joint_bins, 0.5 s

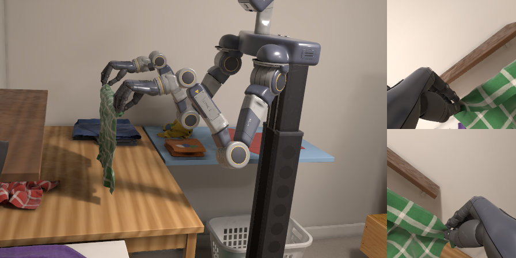R joints 3 36 -8 108 -1 -73 5, 611 -169 1162, 56 1 -83, 83 2 56, 0, tips 15 41 125, 20 52 126, 2 50 126, -13 46 122, -28 49 109. L joints 32 39 -31 110 11 -71 13, 602 236 1162, 56 1 -83, -83 -2 -56, 0, tips 15 -36 125, 21 -50 125, 2 -50 125, -13 -47 122, -27 -49 109. Torso joints 654. Base. Camera 758 1594 1493, -28 -92 -27, -96 26 9

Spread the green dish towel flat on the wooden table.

128 128 128 128 128 128 128 0 128 128 128 128 128 128 128 128 128 128 128 128 128 128 128 128 128 128 128 128 128 128 0 128 128 128 128 128 128 128 128 128 128 128 128 128 128 128 128 128 128 128
